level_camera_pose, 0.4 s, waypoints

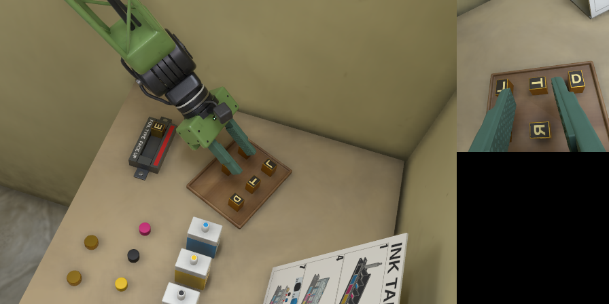R 115 879 544, 66 63 -41, -53 1 -85, 40. Camera 948, 8 84 54, 100 -9 0
R529720386566563459447501415040

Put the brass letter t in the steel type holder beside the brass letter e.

R532722384561562451437500422040
